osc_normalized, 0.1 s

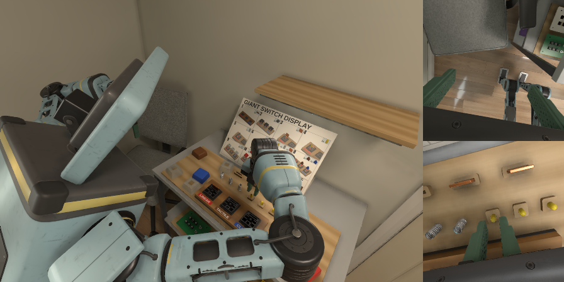R 546 -287 56, 0 0 -100, 0 -100 0, 19. L 383 309 122, 0 0 -100, 0 -100 0, 110. Base. Camera 58 -479 658, 61 52 -60, 67 -74 5

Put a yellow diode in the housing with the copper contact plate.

[0.001, 0.000, -0.033, 0.000, 0.000, 0.000, 0.65, 0.000, 0.000, 0.000, 0.000, 0.000, 0.000, -1.00, 0.000, 0.000, 0.000]
